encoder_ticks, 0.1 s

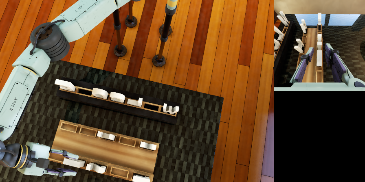R joints 37 90 -69 42 -60 99 -79, 878 -33 917, -3 71 -71, 100 4 0, 36. Torso joints 580. Base. Camera 784 156 1745, -23 -6 -97, -27 96 1
2473,3075,1259,2530,1370,3177,1144,36,580,0,0,2048

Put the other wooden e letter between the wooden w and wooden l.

2476,3072,1258,2535,1368,3173,1144,36,580,0,0,2048
